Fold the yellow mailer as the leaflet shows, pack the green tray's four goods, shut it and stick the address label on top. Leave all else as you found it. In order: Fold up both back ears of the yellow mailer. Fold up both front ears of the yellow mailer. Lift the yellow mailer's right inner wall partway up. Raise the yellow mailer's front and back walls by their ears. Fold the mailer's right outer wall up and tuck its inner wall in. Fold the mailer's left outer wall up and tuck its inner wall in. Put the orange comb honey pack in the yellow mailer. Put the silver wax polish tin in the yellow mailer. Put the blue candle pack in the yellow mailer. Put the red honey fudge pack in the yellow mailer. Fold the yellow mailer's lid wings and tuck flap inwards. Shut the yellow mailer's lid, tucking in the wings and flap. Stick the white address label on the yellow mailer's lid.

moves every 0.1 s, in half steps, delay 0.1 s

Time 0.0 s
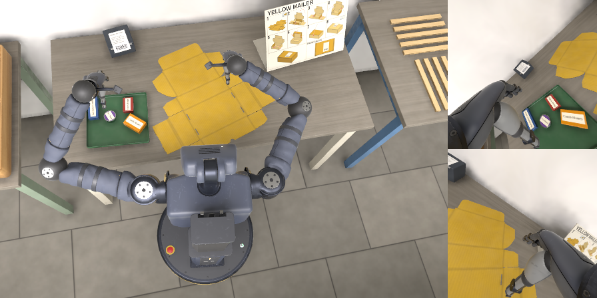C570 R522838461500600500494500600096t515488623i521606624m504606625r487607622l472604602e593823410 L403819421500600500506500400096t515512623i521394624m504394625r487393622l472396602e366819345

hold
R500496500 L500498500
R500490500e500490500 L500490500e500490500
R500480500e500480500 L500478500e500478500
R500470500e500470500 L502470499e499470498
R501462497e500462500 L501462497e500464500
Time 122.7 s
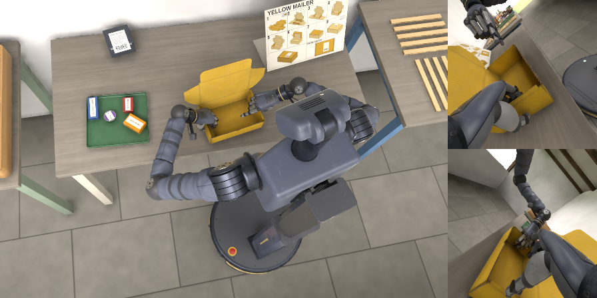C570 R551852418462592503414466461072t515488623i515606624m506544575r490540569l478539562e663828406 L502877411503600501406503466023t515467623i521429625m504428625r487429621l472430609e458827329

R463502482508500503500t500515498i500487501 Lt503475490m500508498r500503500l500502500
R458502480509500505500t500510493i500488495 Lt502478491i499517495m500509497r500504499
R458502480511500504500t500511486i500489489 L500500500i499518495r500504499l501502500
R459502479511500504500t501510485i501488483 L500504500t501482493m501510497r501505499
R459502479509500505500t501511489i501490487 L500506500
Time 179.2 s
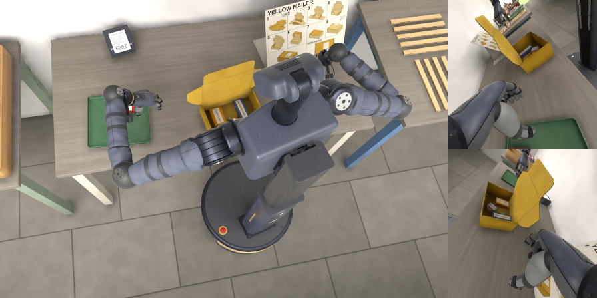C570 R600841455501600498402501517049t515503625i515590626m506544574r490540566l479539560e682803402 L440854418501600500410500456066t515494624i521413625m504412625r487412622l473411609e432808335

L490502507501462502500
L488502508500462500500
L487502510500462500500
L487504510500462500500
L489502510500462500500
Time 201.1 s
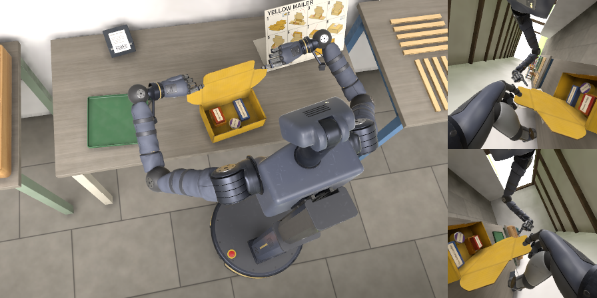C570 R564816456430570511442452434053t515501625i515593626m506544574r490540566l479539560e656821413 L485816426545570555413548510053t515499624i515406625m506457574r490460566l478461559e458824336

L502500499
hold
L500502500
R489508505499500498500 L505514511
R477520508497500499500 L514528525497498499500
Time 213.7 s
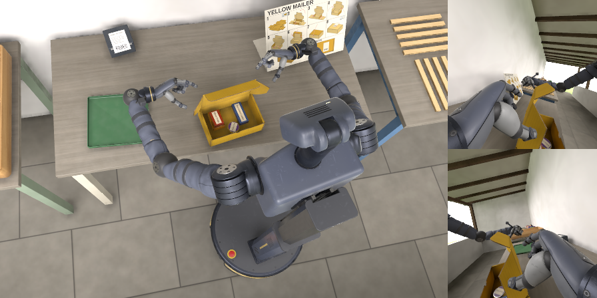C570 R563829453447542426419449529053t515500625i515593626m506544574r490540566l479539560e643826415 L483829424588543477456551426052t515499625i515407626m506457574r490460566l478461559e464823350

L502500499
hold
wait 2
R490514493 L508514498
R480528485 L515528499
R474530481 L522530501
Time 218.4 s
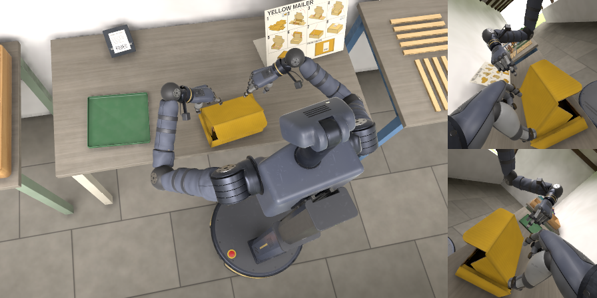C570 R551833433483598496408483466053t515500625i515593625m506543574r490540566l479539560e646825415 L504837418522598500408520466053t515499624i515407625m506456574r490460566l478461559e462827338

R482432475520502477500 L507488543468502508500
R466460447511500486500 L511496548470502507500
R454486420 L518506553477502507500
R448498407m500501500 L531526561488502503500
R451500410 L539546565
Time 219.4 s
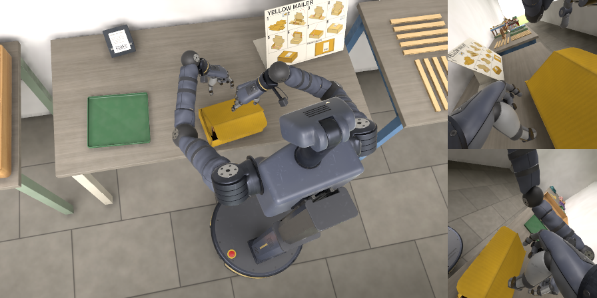C570 R538821410497600508406500466053t515500625i515593625m506544574r490540566l479539560e625818425 L518854446515595473406505465053t515499624i515406625m506456574r490460566l478461559e481816375

L507590490
L502556490
L501520497
hold
hold
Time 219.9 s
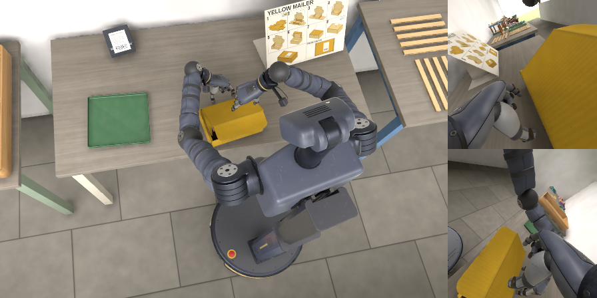C570 R537821410497600508406500466053t515500625i515593625m506544574r490540566l479539560e625818425 L520869445515595474406505465053t515499624i515406625m506456574r490460566l478461559e486820374

hold
hold
R499500498 L499498498
hold
hold
hold
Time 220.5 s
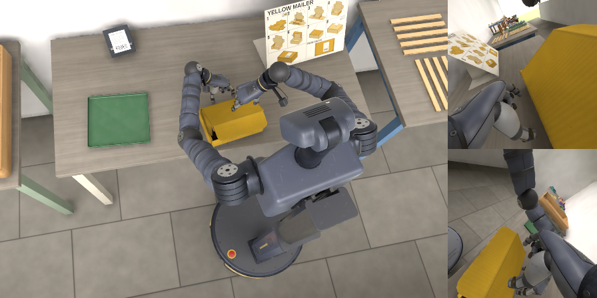C570 R537821410497600508406500466053t515500625i515593625m506544574r490540566l479539560e625818425 L520869445515595474406505465053t515499624i515406625m506456574r490460566l478461559e486821374

R501528469 L505498487
R501556440 L510498478
R502568428 L507498481
R503566435500502500500
R502556462 L502498499498500501500
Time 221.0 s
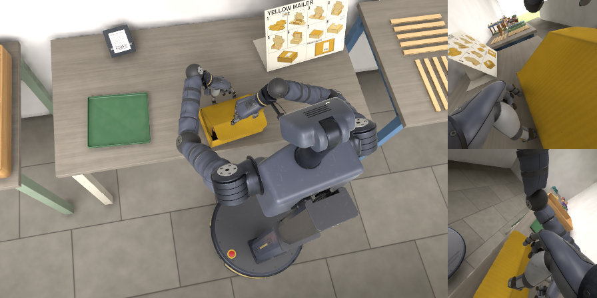C570 R538833398497600508406500466053t515500625i515593625m506544574r490540566l479539560e626824420 L521868442515596474406505465053t515499624i515406625m506456574r490460566l478461559e484823371

R500546491 L501500502
R500542504e517518479
R498540505503500501500
R498538505505500502500
R498540505509500505500
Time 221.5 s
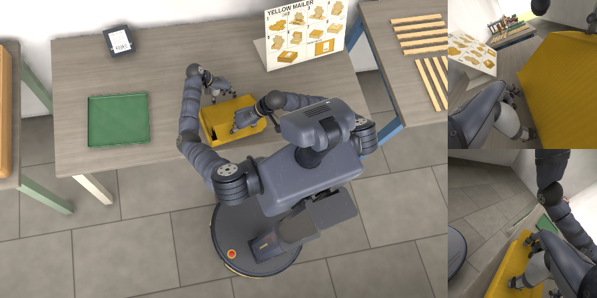C570 R537845396497600509406500467054t516500625i515593625m506544574r490540566l479539560e631831413 L521868442515595474406505465053t515499624i515406625m506456574r490460566l478461559e484823371

R499534507514498507500
R499528507520500506500t498501499
R497520508526500508500
R496514506529500511500
R497510508532500512500
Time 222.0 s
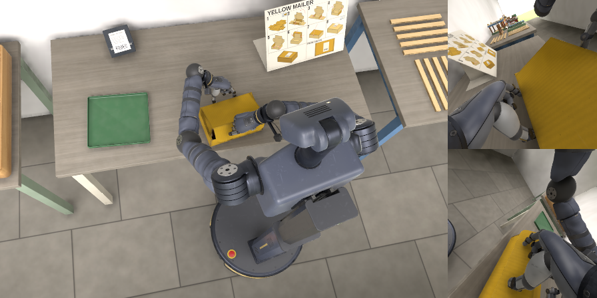C570 R537852398491596527406500466053t516500624i516593625m506544574r490540566l479539560e635833409 L521868442515595474406505465053t514499624i515406625m506456574r490460566l478461559e484823371

R496508511532500512500 Lt502500500
R495504513533500513500
R496504515533500513500 Lt503501500i500501500
R494504516532500512500t497500500
R494504516531500510500t497501501 Lt504501500
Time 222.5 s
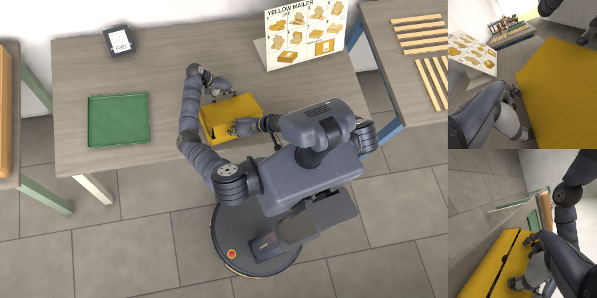C570 R535853401480582554406500466054t516500624i516593625m506544574r490540566l479539560e640836405 L521868442515595474406505465053t513500624i514407625m506456574r490460566l478461559e484823371

R497502512520502506500i498500500 Lt504500500
Rt496501500
Lt505500500i501500500
R498502505500500500500t497500500
Lt505500501
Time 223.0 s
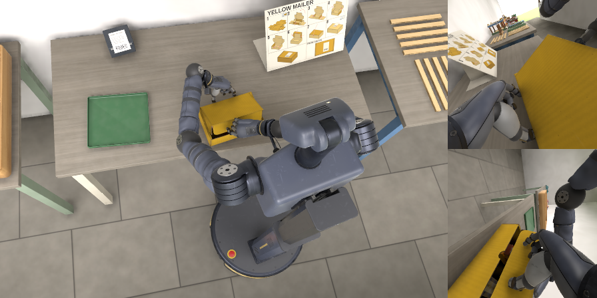C570 R535853403477574563406500466053t515501624i514594625m506544574r490540566l479539560e641837402 L521868442515595474406505465053t514500624i514407625m506456574r490460566l478461559e484823371

Ri500499500 Li502500501
Lt506500501
Rt498500500 L501498497
Ri501499501 L498486501t504501500i501500500
L496472502t502495500i500505500m500500499r500500499
Rt499500500 L498468496t501489501i500511501m500500497r500500497l501500497
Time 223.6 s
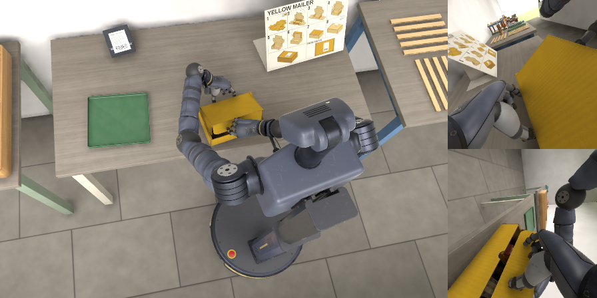C570 R535853403477574563406500466053t514500625i514593625m506544574r490540566l479539560e641837402 L521867442515595474406505465053t515500625i515407626m506456574r490460566l478461559e484822372

Rt500502500i500497500l500500499 L503472488501500502500t500485500i500515500
Rt501507500i501492500m500500498r500500498l500500498 L511474473506500508500t501491500i500508500m500500497r500500497
Rt501514501i501485501m500500497r500500497l500500497 L518476458511500515500t503499500i500499500m500500497r500500497l501499498
R499504507t501514500i501485500m500500497r500500497l501500497 L521476450510500511500t503514499i499486499m500500503r500500502l500500502
R497510508500500500500t500507500i500494500m500500497r500500497 L519478447t503516499i500486499r500499503l500500502
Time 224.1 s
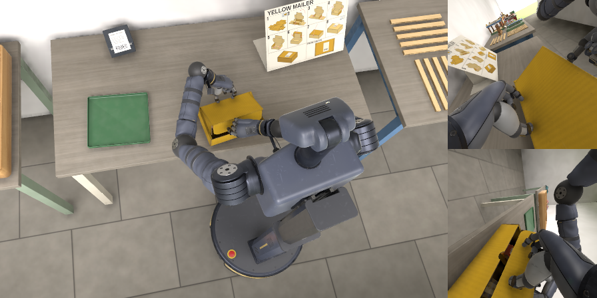C570 R535853403477574563406500466048t515503625i516590626m506544573r490540565l479539559e642837402 L522860439510597477406502466034t513487625i515420626m506456571r490460563l479461556e480824366

R499518507t499499500i499502500m500500497r500500497l501501498 L519484447t503514499i501488499
R501522502t499494500i499507500m500500497r500500497l500500498 L518490445t503508499i502493499r500500502l500500502
R499522498t499493500i499508500m500500497l500500498 L521494441
R500520496t499493499i499507499r500501499l500500499 L521498441t503500500i502500500
R499512498i499506499m500499500r500501501 L517500452t504498501i502502501
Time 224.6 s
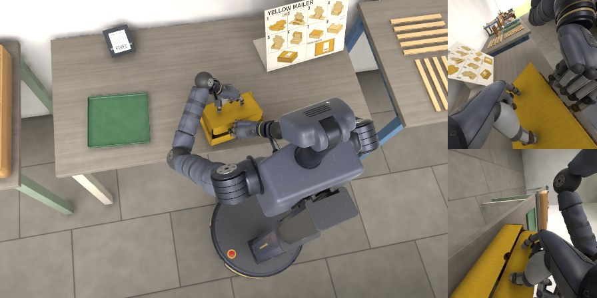C570 R535858403477574563406500466041t516508625i516584627m506544568r490540560l479540555e643838401 L528854423507598481406500465062t514507623i514401624m506456574r490460566l479461559e475829356

R504504500t499496499m500500502r500501502l500500502 L511498466t504497500i502504501
R537494494i499504500m500500503r500500502 L505500482t504495501i502505501
R575488489m500500503r500500502l501500502 L502504495t503495501i502505501
R595486500t499498500i499501500r500500502l501500502 Lt502495501i501505501
R598486516497500499500t499497500i499502499m500500504r500500504l501499503 Lt501495501
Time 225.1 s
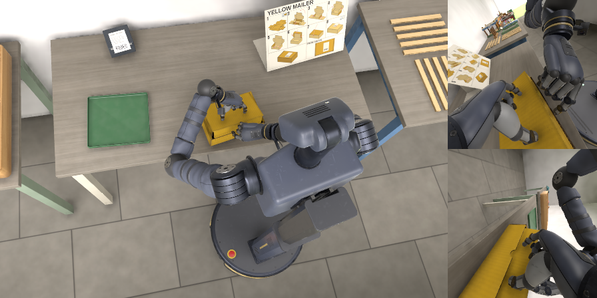C570 R543858401477574563406500466050t516503624i515592626m506544570r490541562l478540556e652836398 L530853416507598481406500465059t517504624i516404625m506456574r490460566l479461560e474831351

R588484527491498500500r500499503 Lt500495501i500504501
R573478534484498499500i500501500r500500502l500500502 Lt500496500
R560474538474498497500m500500501r500500501l500500501 Lt499496500
R550472541467496496500 Lt499496500i499503500
R545470541465496496500 Lt499497500
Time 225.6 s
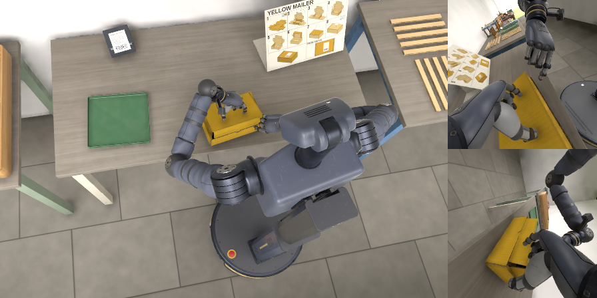C570 R565853408477581553407497464053t515500624i515593625m506544574r490540566l479539559e677814402 L530853416507598480406500465053t517500624i516407626m506456574r490460566l479461560e474831351

R545470541463496497500
R545472541463496495500 Lt499498500
R544472541465496496500 Lt499499500i500501500
R543472540465496496500 Lt499499500
R542474538465496496500 Lt498499500
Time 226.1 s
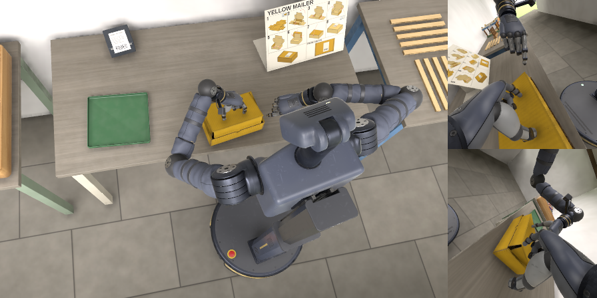C570 R578846418478595524408488463053t515500624i515593626m506544574r490540566l479539560e687791406 L530853416507598480406500465051t516498624i515408626m506456574r490460566l479461560e474831351

R526482523475498498500
Lt498500500i500501500
R499498498 Li500499500
Lt500501500
hold
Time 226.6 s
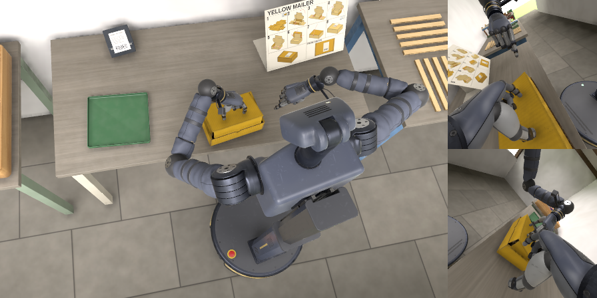C570 R584842423479598507408483464053t515500624i515593626m506544574r490540566l479539560e689787406 L530853416507598480406500465050t514498624i515408625m506456574r490460566l479461560e474831351

L501506497t501502500
L502510495i500499500
L503512492
L503512492t501502500
L503510492i501499500
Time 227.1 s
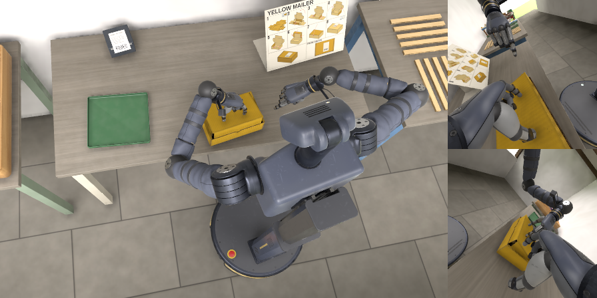C570 R584842423479598507408483464053t515500624i515593626m506544574r490540566l479539560e689787406 L531854415507598480406500465053t514500624i514407625m506456574r490460566l479461560e474831350

L503510492t502501501
L502510490
L502510490
L503510492t502499500
L503512492
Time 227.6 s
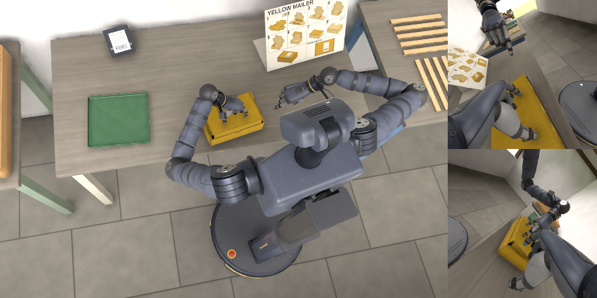C570 R584842423479598507408483464053t515500624i515593626m506544574r490540566l479539560e689787406 L531857413507598480406500466055t515501625i515406625m506456574r490460566l479461560e474833348

L502512495t502498500i500501500
L502510495
L503510492t502498500
L501512493
L500512496t502498500
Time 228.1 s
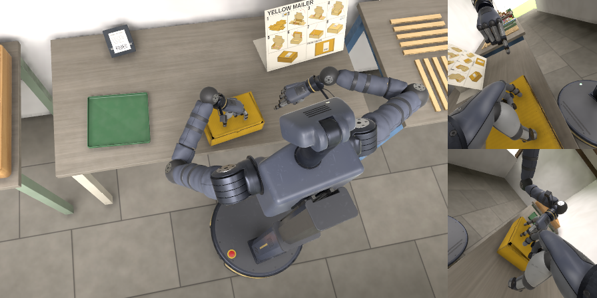C570 R584842423479598507408483464053t515500624i515593626m506544574r490540566l479539560e689787406 L532859411507598480406500466054t515501625i515407625m506456574r490460566l479461560e474834346

L501512497t502498500
L501512497
L501512497
L501512497
L501512497t501498500
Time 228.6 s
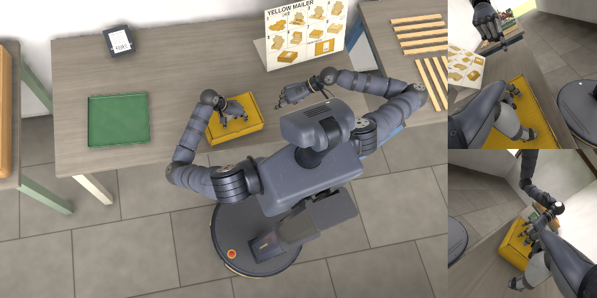C570 R584842423479598507408483464053t515500624i515593626m506544574r490540566l479539560e689787406 L532862410507598480406500466053t515500624i515407625m506456574r490460566l479461560e474834345

hold
hold
L485472496504500498500
L468444493508500498500
L445440491513500499500t500501500
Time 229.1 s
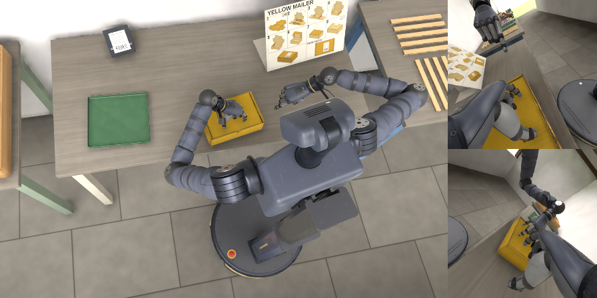C570 R584842423479598507408483464053t515500624i515593626m506544574r490540566l479539560e689787406 L530859410507598482406500466051t516498624i515407625m506456574r490460566l479461560e473834344

L426454488515500499500t499501500
L419462487517500499500
L418464485517500499500t499501500
L418464485515498499500
L426464488515498499500
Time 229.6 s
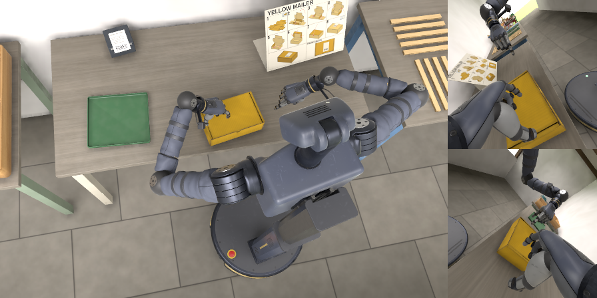C570 R584842423479598507408483464053t515500624i515593626m506544574r490540566l479539560e689787406 L510847407508600497406507466053t515500624i515407625m506456574r490460566l479461560e462827334

L455478493509500500500
hold
hold
L501500502500500500500
L500500500
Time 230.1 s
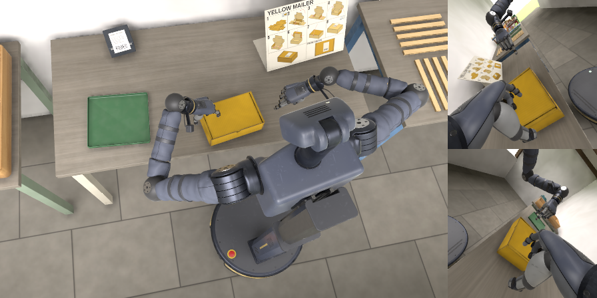C570 R584842423479598507408483464053t515500624i515593626m506544574r490540566l479539560e689787406 L502843406508600503406509466053t515500624i515407625m506456574r490460566l479461560e457824328

hold
Rt500499500i501502500m500500504r500500501
Rt500495500i503506500m499502520r500497512l500499504
Rt500491500i505509500m498523542r498511540l501501526
Rt501490499i505510499m498555544r496546553l497523546
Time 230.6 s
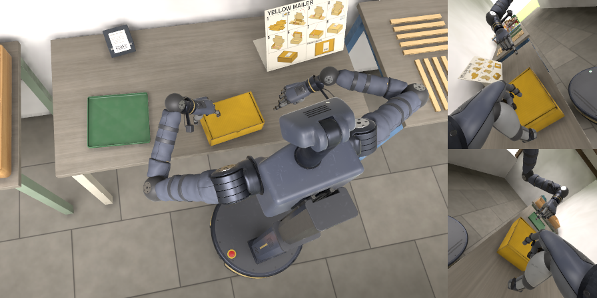C570 R584842423479598507408483464059t515497624i517598626m506543588r490538574l479538563e689787406 L502843406508600503406509466053t515500624i515407625m506456574r490460566l479461560e457824328

Rt501493499m499552528r496564539l491558539
Rm500535508r499553514l491559517
Rm500517500l497538497
Rr501510498l501515493
Rl501507496
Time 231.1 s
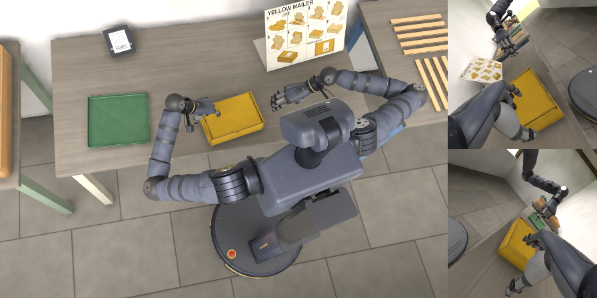C570 R584842423479598507408483464096t515488623i521604625m504603626r487604622l471599605e689787406 L502843406508600503406509466053t515500624i515407625m506456574r490460566l479461560e457824328

B500500503
B500500509
B500500516
B500500522
B500500527
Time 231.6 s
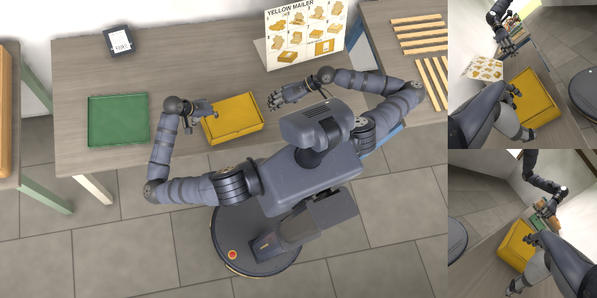C570 R581842423479598506409483461096t515488623i521604625m504606625r487607621l472604602e687787408 L499843403508600503408509463053t515500624i515407625m506456574r490460566l479461560e457824325

L499500498 B500500533
L499500498 B500500539
R497500499 B500500544
R497500499500498500500 B500500549
B500500554
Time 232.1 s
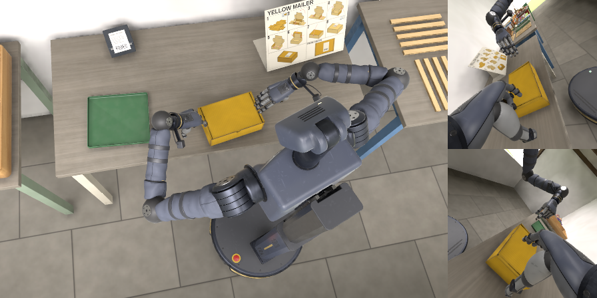C570 R566842422478598503416483448096t515488623i521604625m504606625r487607621l472604602e674787422 L488843391508600504414509450053t515500624i515407625m506456574r490460566l479461560e457824309

L499500498 B500500559
B500500563
B500500567
B500500571
B500500574
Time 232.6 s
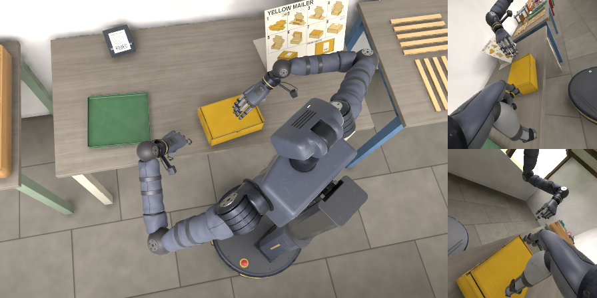C570 R542842417478598498431483430096t515488623i521604625m504606625r487607621l472604602e648787442 L474843368506600506428509431053t515500624i515407625m506456574r490460566l479461560e463824282

R499500498 B500500577
L499500498 B500500579
B500500582
B500500583
B500500584
